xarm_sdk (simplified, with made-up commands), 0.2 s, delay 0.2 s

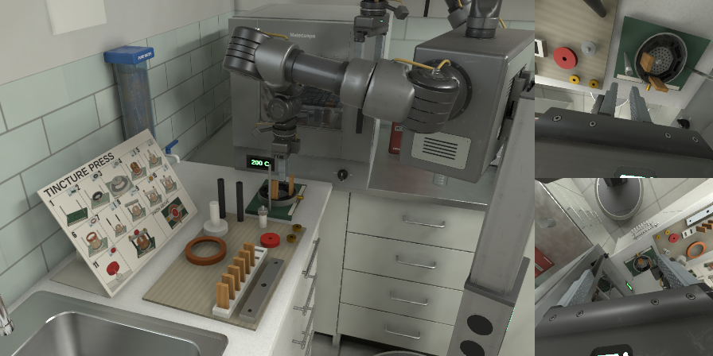R 317 -20 1386, 0 0 -100, 0 100 0, 110. L 485 125 1058, 0 -1 -100, 32 -95 1, 22. Base. Camera -175 1094 1650, 53 -71 -46, -80 -60 0
right.set_servo_cartesian([316.6, -20.3, 1385.8, 180.0, -0.1, 179.9])
right.set_gripper_position(850)
left.set_servo_cartesian([484.9, 124.9, 1058.4, 179.6, -0.1, 18.8])
left.set_gripper_position(168)
base.move(0.0, 0.0, 0.0)

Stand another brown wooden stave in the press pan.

right.set_servo_cartesian([316.3, -21.1, 1385.9, 179.9, 0.0, 179.9])
left.set_servo_cartesian([462.3, 197.7, 1055.9, 179.9, 0.2, 17.9])
base.move(-0.1, 0.0, 0.0)
